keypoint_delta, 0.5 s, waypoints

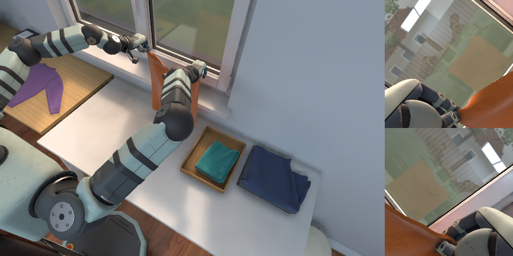R 68 610 736, 24 88 40, 40 -47 79, 0, tips 15 38 102, 18 45 105, 7 44 104, -11 40 102. L -167 598 868, 23 89 41, -49 46 -74, 0, tips 15 -42 101, 19 -50 107, 4 -32 99, -10 -39 102. Base. Camera 1028, 5 80 60, 100 -7 0

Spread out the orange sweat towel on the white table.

R492541484t504533476i498476487m498491494r500500500 L490541484499500500499500500t504469475i496534482m500501499r500500500 B500500500
